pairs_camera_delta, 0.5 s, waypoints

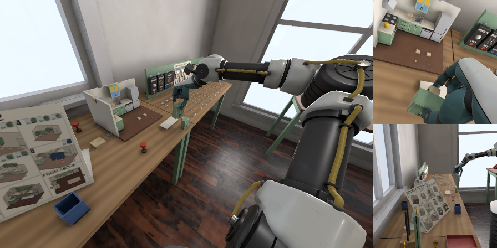R -37 -91 579, -27 84 46, -68 -51 53, 20, tips 15 23 124, 16 72 125, 7 45 63, -10 41 57, -22 42 51. Base. Head -45 30. Camera 504, 13 -79 -60

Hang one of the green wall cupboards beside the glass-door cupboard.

position x=+47 y=-98 z=+5 rotation rx=-0.5 ry=+5.5 rz=+4.3 grip=-15 thumb thumb_x=+1 thumb_y=+14 thumb_z=-3 index index_x=+2 index_y=-14 index_z=-3 middle middle_x=+0 middle_y=+0 middle_z=+0 ring ring_x=+0 ring_y=+2 ring_z=-1 little little_x=+0 little_y=+0 little_z=+0 | base forward=+0 left=+0 turn_left=+0.0
